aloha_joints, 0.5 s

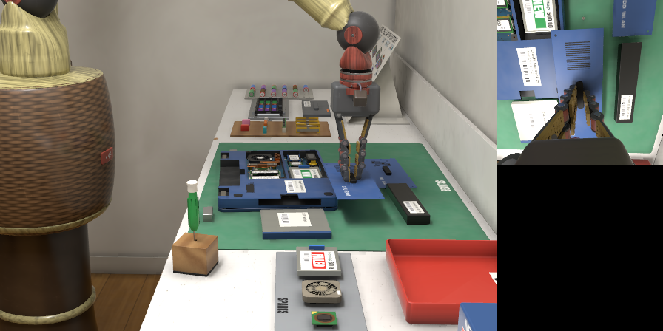R joints 7 54 20 54 0 52 -112, 787 -87 82, -1 1 -100, 96 27 -1, 12. Torso joints 300. Base. Camera 939 -1522 511, -24 93 -28, 97 25 -1
[0.118, 0.936, 0.345, 0.951, 0.007, 0.915, -1.962, 0.09, 0.300, 0.000, 0.000, 0.000]

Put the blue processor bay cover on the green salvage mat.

[0.155, 1.171, 0.242, 0.723, 0.006, 0.997, -1.998, 0.00, 0.300, 0.000, 0.000, 0.000]
